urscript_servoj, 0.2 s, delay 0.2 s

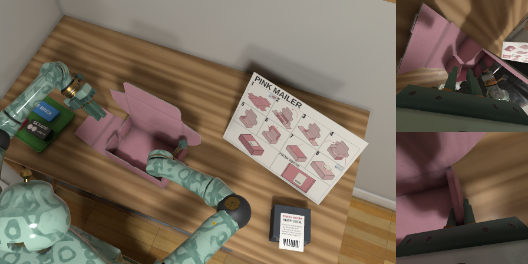R joints 98 27 -107 107 82 -88 120, 529 -99 844, 41 -4 -91, -10 -100 0, 9. L joints 65 42 -40 79 139 -112 82, 549 216 937, -9 -70 -70, 33 -69 65, 22. Torso joints 264. Base. Camera 107 -379 2100, 41 19 -89, 42 -91 0
servoj([1.7083, 0.4705, -1.8682, 1.8699, 1.4333, -1.5316, 2.0993]) # right
rq_move(234) # right
servoj([1.1302, 0.7366, -0.6980, 1.3758, 2.4319, -1.9628, 1.4329]) # left
rq_move(205) # left
set_torso([0.264])
set_base([0.000, 0.000, 0.0000])

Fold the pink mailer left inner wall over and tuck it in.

servoj([1.6817, 0.4644, -1.8782, 1.8496, 1.4005, -1.5127, 2.0977]) # right
rq_move(244) # right
servoj([1.0710, 0.7567, -0.5632, 1.4439, 2.2366, -2.0149, 1.0691]) # left
rq_move(255) # left
set_base([0.000, 0.000, 0.0004])
